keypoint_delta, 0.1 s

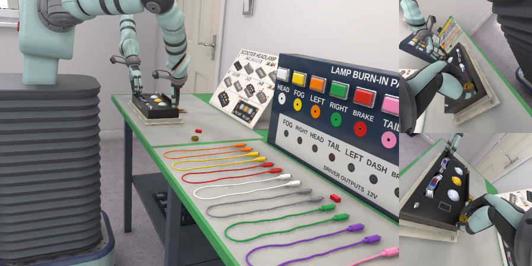R -74 315 1273, -1 100 0, 2 0 100, 16, tips 14 25 104, 19 53 105, 3 55 105. L -256 315 1469, 4 100 -2, -52 3 85, 15, tips 14 -24 104, 18 -52 105, 3 -53 105. Base. Camera 381, 2 31 95, 100 -7 0

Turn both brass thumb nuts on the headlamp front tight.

R501499500501501515502501485t501515495i499488496m501495498 L502499501511500488488501510t498484494i499511496m500505498 B500500500
